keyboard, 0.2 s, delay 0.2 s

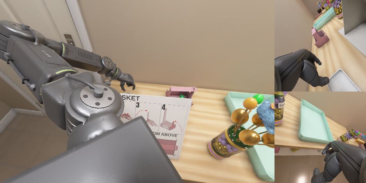R 515 480 -99, -7 99 -7, 72 10 69, 28, tips 13 11 91, 13 68 92, 5 36 62, -9 33 56, -18 33 50. L -50 535 467, 6 100 0, -99 6 -13, 24, tips 13 -14 105, 13 -65 106, 5 -36 62, -9 -34 55, -18 -34 49. Base. Head 62 50. Camera 631, 0 77 64, 100 0 0

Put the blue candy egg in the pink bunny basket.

L> a11 f2 s3 x1
